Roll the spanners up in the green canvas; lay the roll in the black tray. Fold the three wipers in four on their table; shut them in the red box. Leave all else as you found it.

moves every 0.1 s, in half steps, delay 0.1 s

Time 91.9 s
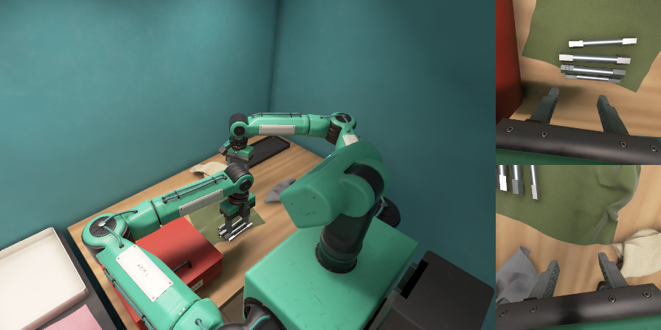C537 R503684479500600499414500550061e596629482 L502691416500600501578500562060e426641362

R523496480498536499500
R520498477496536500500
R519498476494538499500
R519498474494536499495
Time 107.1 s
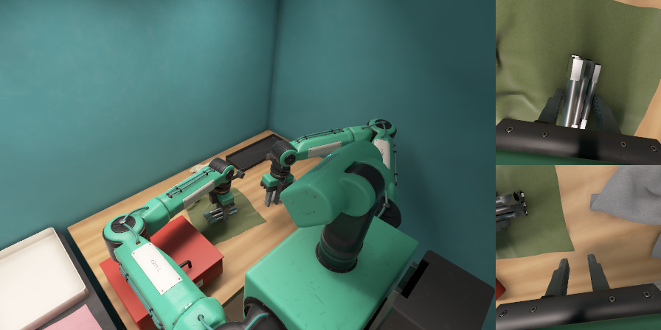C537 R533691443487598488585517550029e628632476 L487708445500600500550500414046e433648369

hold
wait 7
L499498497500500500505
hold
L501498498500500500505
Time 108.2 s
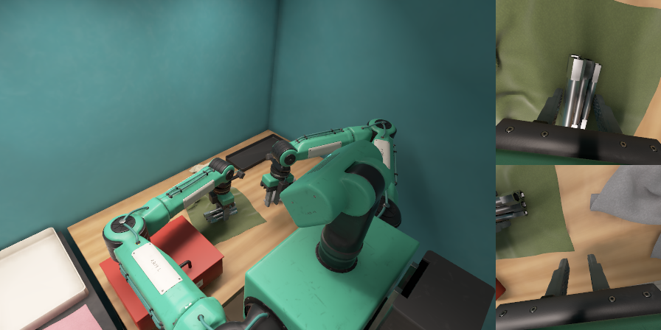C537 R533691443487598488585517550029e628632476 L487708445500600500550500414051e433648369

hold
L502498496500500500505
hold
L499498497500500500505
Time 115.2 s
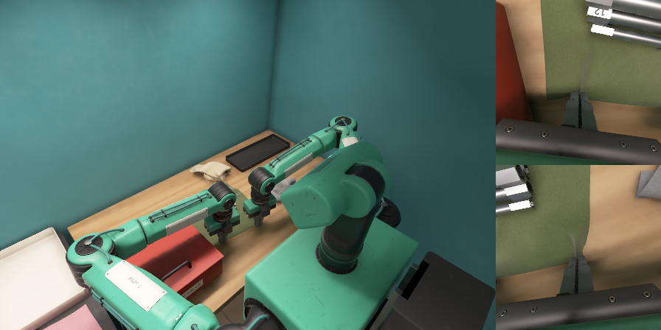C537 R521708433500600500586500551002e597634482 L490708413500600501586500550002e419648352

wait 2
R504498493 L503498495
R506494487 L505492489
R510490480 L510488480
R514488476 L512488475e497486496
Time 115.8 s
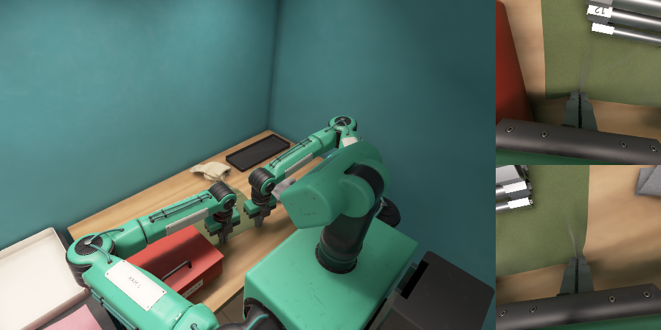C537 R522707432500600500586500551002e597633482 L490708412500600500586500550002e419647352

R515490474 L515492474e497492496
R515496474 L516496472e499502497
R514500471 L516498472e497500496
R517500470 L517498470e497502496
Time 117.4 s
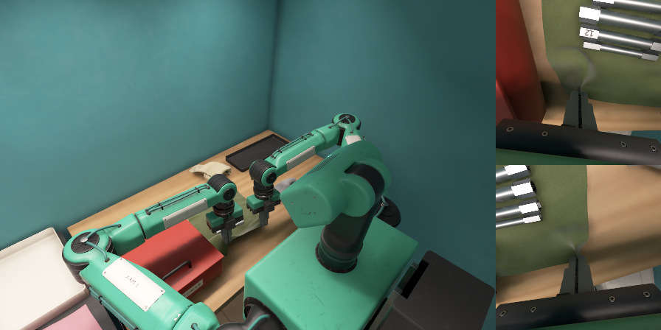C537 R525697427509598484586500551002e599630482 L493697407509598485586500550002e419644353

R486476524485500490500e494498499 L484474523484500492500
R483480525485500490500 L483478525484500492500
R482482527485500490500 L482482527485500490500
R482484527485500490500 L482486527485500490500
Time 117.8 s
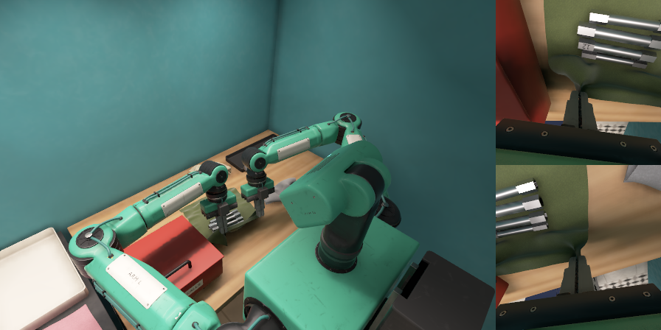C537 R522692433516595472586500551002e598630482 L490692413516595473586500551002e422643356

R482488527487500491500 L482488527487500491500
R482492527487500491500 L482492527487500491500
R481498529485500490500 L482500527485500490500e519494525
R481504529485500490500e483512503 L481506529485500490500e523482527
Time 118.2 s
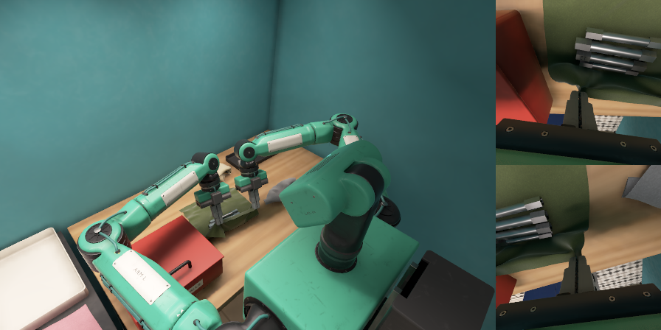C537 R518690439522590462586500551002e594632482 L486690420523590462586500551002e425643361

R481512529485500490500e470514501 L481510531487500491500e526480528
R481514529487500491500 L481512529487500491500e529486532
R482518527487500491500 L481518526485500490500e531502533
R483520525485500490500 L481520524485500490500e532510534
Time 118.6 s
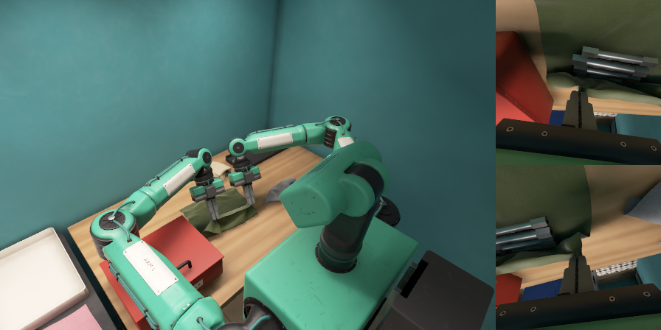C537 R514693446528583452586500550002e589636483 L482693427529583452586500551002e431641367

R485522522487500491500 L486524520487500494500e533506532
R490526515488500492500 L490524515489500495500e532512531
R493520510492500494500 L493518510491500496500e526518524
R495512506495500497500 L495514506495500497500e519516516
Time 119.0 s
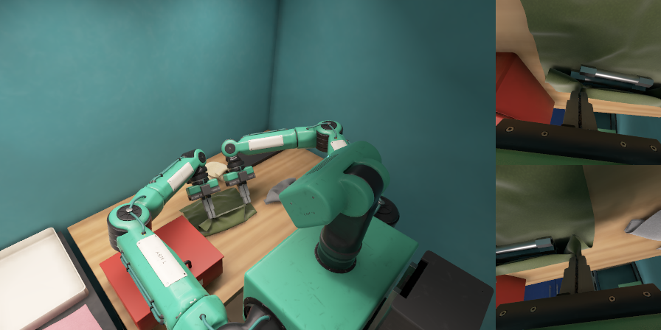C537 R511698451533576443586500550002e584640482 L479698432533576444586500551002e437643373

R497506501498500499500
hold
hold
hold
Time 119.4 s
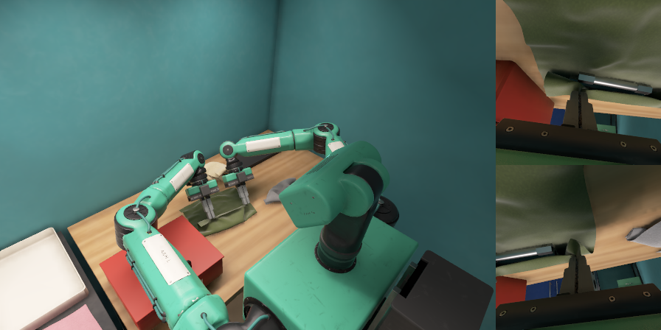C537 R510699452534574442586500550002e583641482 L479700432534575443586500551002e438644374

hold
hold
hold
hold
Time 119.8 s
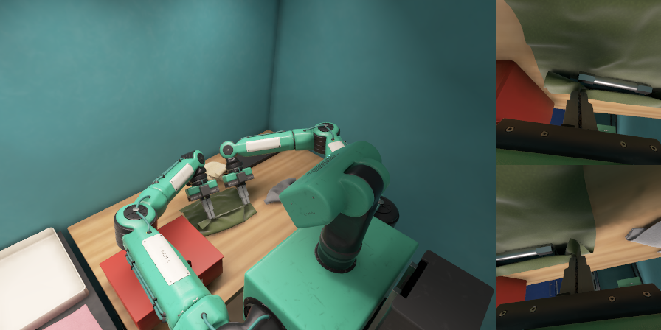C537 R510699452534574442586500550002e583641482 L479700432534575443586500551002e438644374

hold
hold
hold
hold
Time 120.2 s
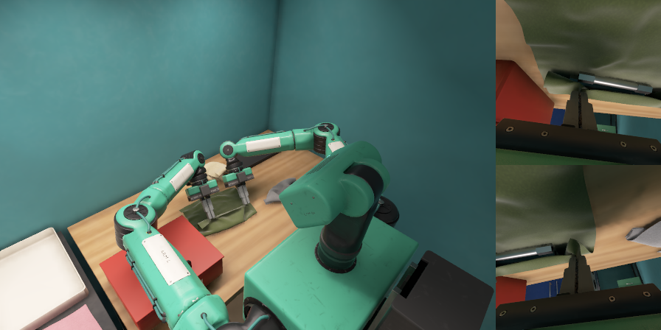C537 R510699452534574442586500550002e583641482 L479700432534575443586500551002e438644374

hold
hold
hold
hold
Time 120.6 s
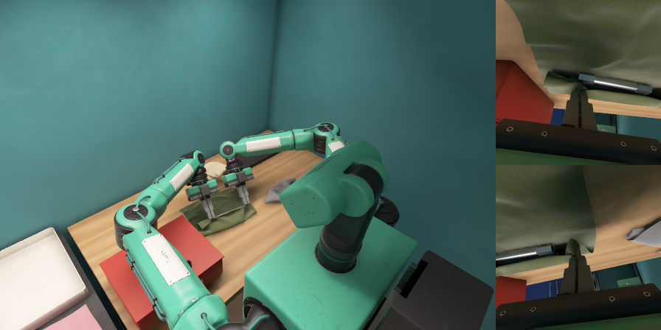C537 R510699452534574442586500550002e583641482 L479700432534575443586500551002e438644374

hold
hold
hold
hold
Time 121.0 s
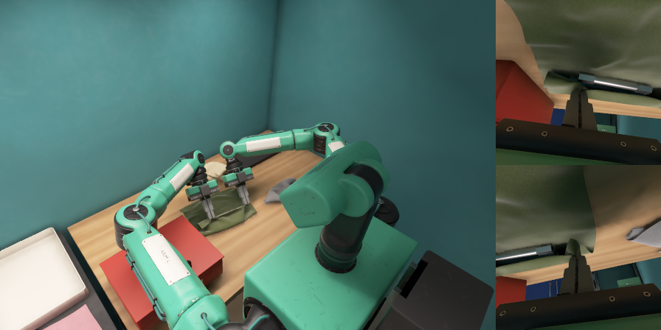C537 R510699452534574442586500550002e583641482 L479700432534575443586500551002e438644374

hold
hold
hold
hold
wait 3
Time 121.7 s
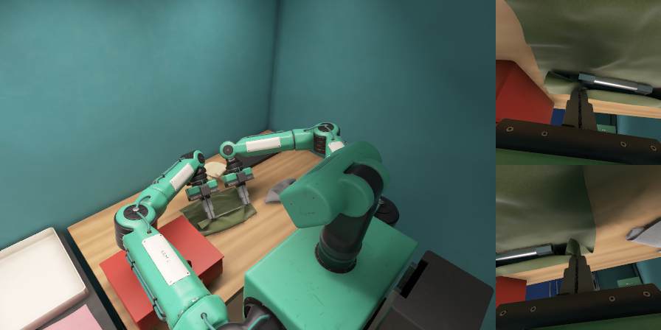C537 R510699452534574442586500550002e583641482 L479700432534575443586500551002e438644374

hold
hold
hold
hold
hold
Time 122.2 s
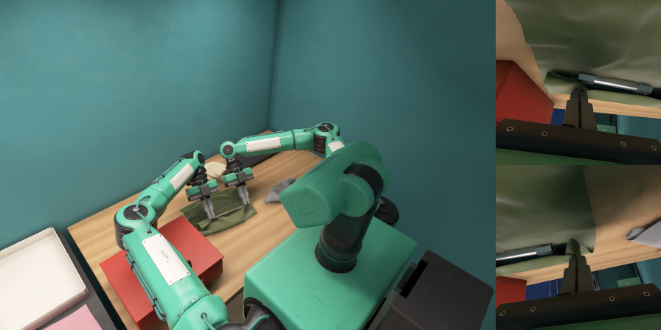C537 R510699452534574442586500550002e583641482 L479700432534575443586500551002e438644374

hold
hold
hold
hold
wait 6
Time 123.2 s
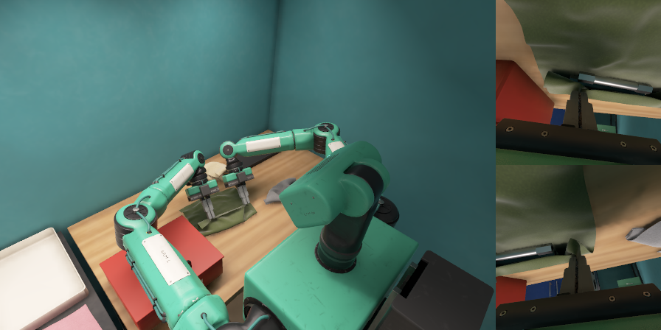C537 R510699452534574442586500550002e583641482 L479700432534575443586500551002e438644374

hold
hold
hold
hold
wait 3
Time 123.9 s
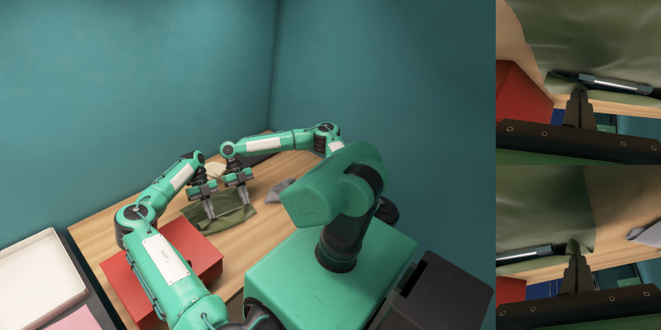C537 R510699452534574442586500550002e583641482 L479700432534575443586500551002e438644374

hold
hold
hold
hold
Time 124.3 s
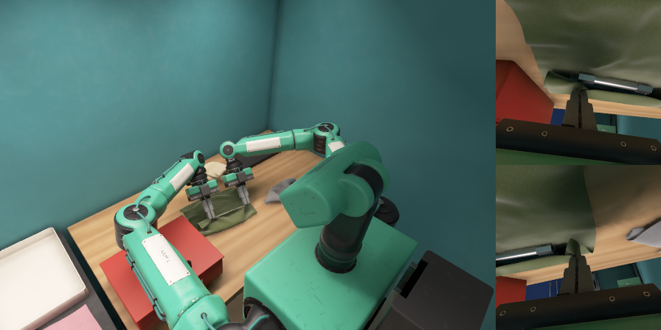C537 R510699452534574442586500550002e583641482 L479700432534575443586500551002e438644374

hold
hold
hold
hold
hold
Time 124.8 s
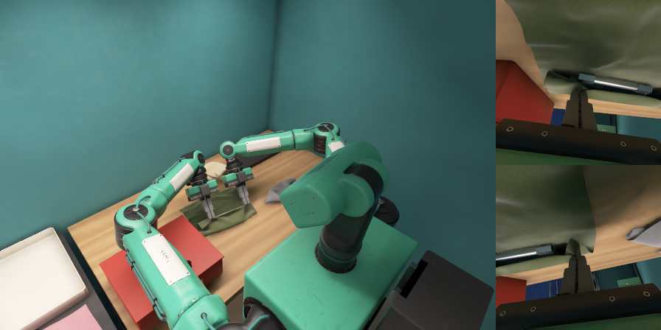C537 R510699452534574442586500550002e583641482 L479700432534575443586500551002e438644374

hold
hold
hold
hold
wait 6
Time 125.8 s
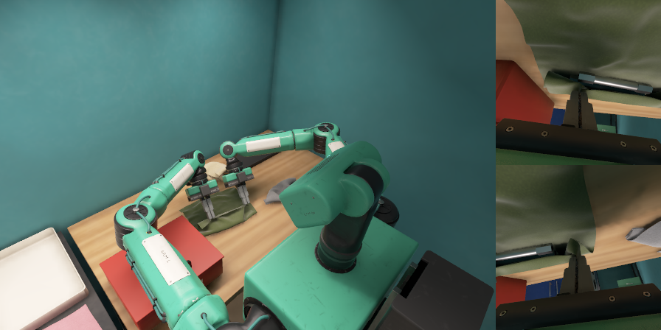C537 R510699452534574442586500550002e583641482 L479700432534575443586500551002e438644374

hold
hold
hold
hold
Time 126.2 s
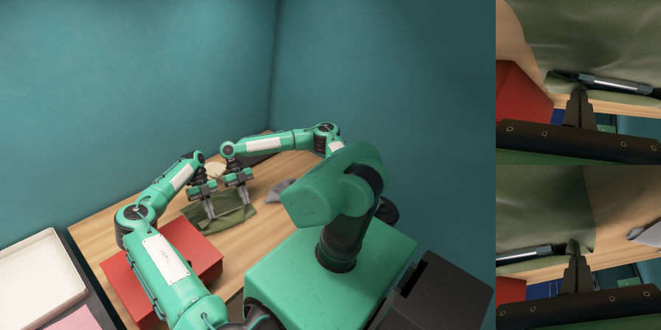C537 R510699452534574442586500550002e583641482 L479700432534575443586500551002e438644374

hold
hold
hold
hold
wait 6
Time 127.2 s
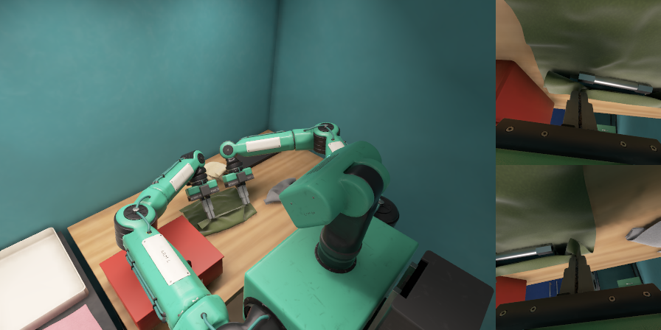C537 R510699452534574442586500550002e583641482 L479700432534575443586500551002e438644374

hold
hold
hold
hold
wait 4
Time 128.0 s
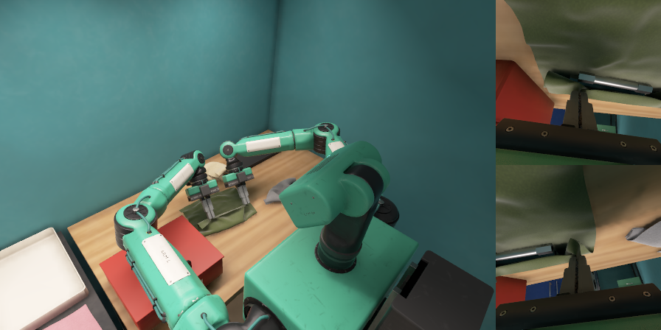C537 R510699452534574442586500550002e583641482 L479700432534575443586500551002e438644374

hold
hold
hold
hold
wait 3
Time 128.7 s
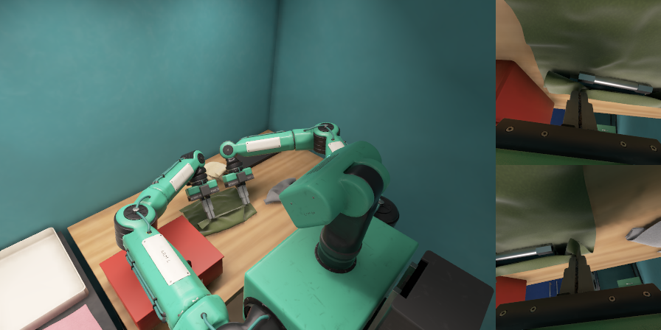C537 R510699452534574442586500550002e583641482 L479700432534575443586500551002e438644374

hold
hold
hold
hold
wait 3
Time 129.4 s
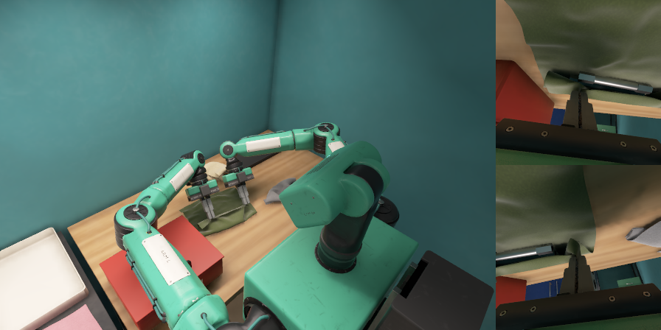C537 R510699452534574442586500550002e583641482 L479700432534575443586500551002e438644374

hold
hold
hold
hold
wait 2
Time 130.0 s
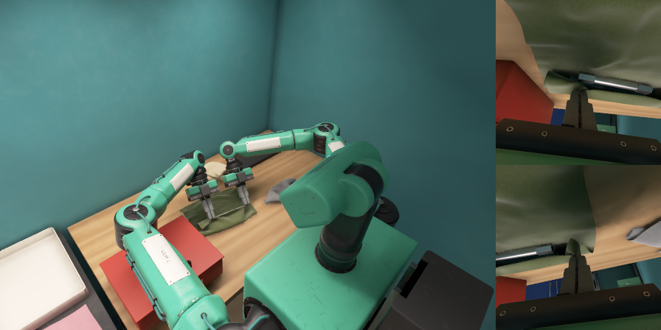C537 R510699452534574442586500550002e583641482 L479700432534575443586500551002e438644374

hold
hold
hold
hold
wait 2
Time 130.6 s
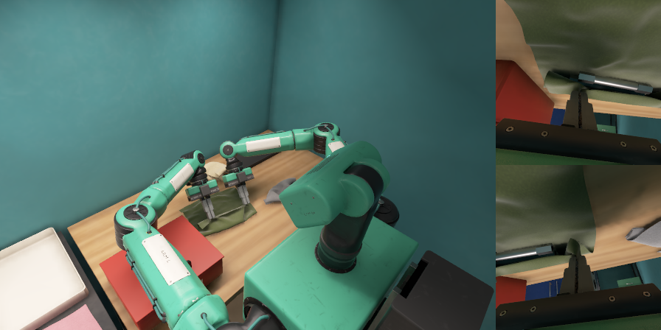C537 R510699452534574442586500550002e583641482 L479700432534575443586500551002e438644374

hold
hold
hold
hold
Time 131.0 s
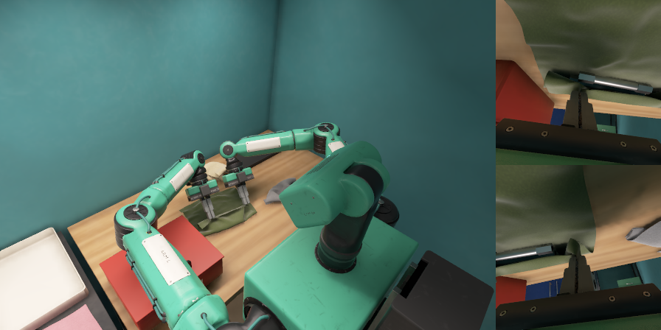C537 R510699452534574442586500550002e583641482 L479700432534575443586500551002e438644374

hold
hold
hold
hold
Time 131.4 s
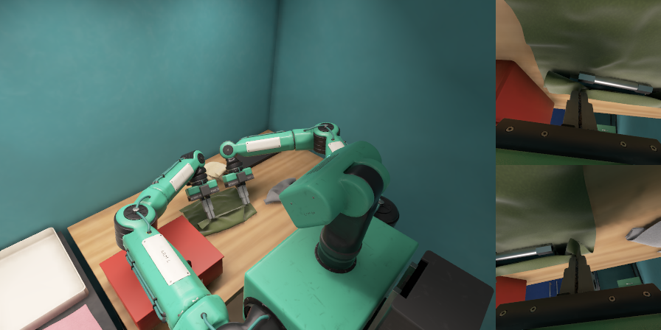C537 R510699452534574442586500550002e583641482 L479700432534575443586500551002e438644374

hold
R502494496494502499500 L500496496498498495500
R502490496486506497500 L500492496496494489500
R503484495479510497500 L501490494495488482500
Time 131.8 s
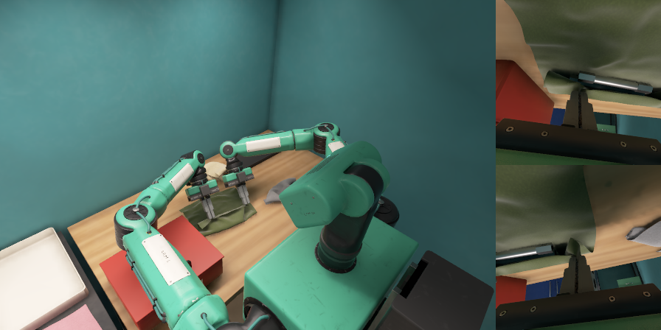C537 R511699452533572439587501549002e584642482 L479699432536573442586499552002e437645373

R504482493473512496500 L501486494494484479500
R502480492473512496500 L502484492493482479500
R502482492476512495500 L504484493491482478500
R503486495482508496500 L503486495493484479500
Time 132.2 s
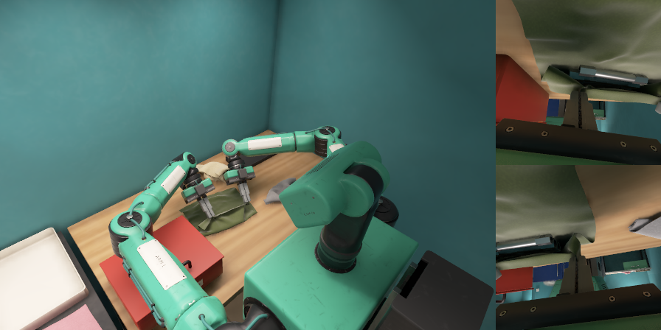C537 R511695451529559425591507541002e586645483 L479696431553564444578490562002e434649370

R502490496487506498518 L501488494495486482500
L500490496495488487500
R500496496498502499526 L503492495496492489518
R502498496500500500500
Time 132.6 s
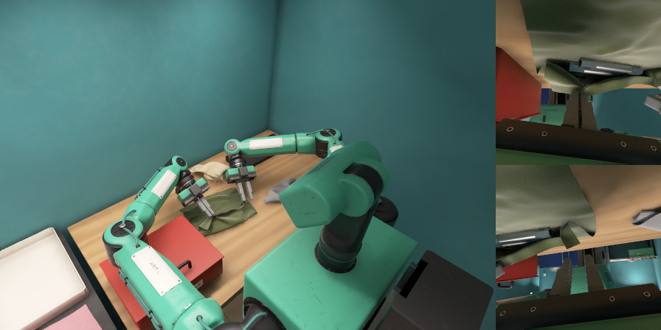C537 R511694451527552419593509537030e587647483 L479694431565554447570484570002e432653367

hold
hold
R499498497 L499498497500500500520
hold
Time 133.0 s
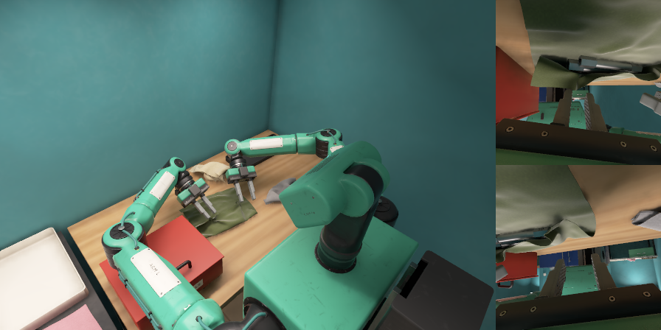C537 R511694451527552419592509537040e587647483 L479694431566553447569483570030e431653367

hold
hold
hold
hold
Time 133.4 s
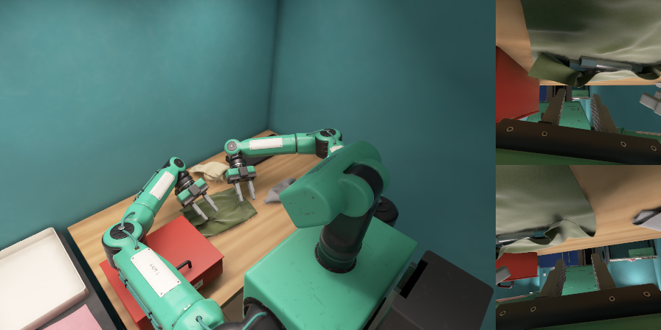C537 R511694451527552419592509537040e587647483 L479694431567553447569483570040e432653367

hold
hold
hold
hold
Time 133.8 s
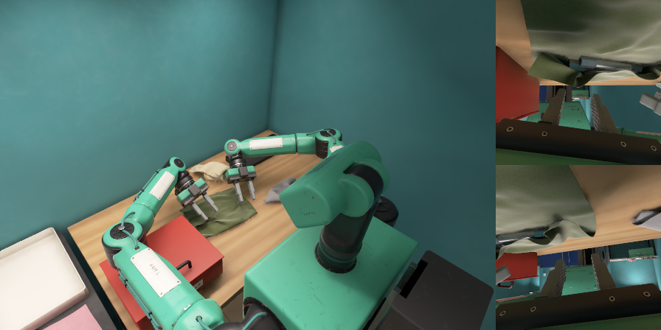C537 R511694451527552419592509537040e587647483 L479694431567553447569483570040e432653367

hold
R496494505507500504500 L493494501506502505500
R489490513514498507500 L485490508512504512500
R483486521524496510500 L477486515518504518500e504464506
R478486527530496512500 L471486519523506522500e504458506
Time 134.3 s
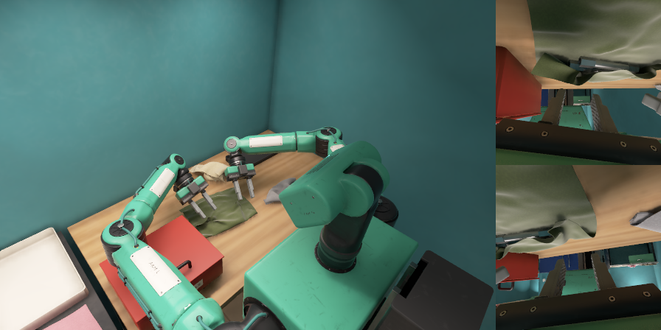C537 R509693454526561425592509539040e586644483 L476693433561562451572483567040e431649367

R476486531533496514500 L467484522525508526500e503458504
R478490531533496514500 L469488523525508526500e503462504
R478490531533496514500 L469490523525506526500e500464500
R475490532535496515500 L468492524525506526500e501464498
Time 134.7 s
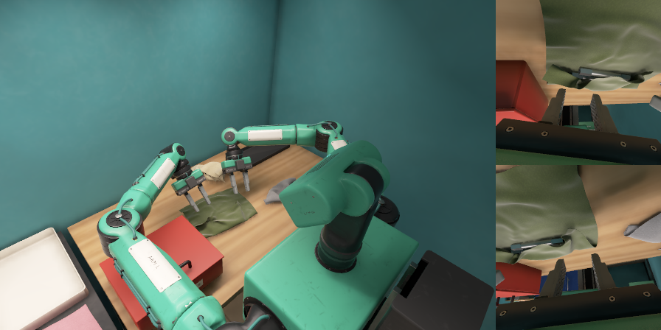C537 R504690461520580443589509544040e585637482 L469690439545580461578485560040e431640367

R476498531535496515500 L471498523525506526500e501470498
R476498531533494514497 L472498524525504526497
R478502531533494514500e490478497 L472500526525500526500
R478504531533492514496e495480497 L472502526523498527500
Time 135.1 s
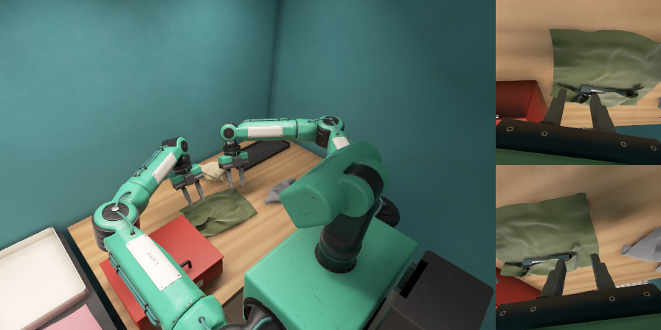C537 R499691469513593466587506549037e584632482 L463691445528593476583489555037e430633366

R478504531533492514500e495482497 L472506524522496528500
R478506531533492514500 L472506524523496529496
R481506526529492514500 L474506521521496526500
R483506521525494512497 L478506518519496520500
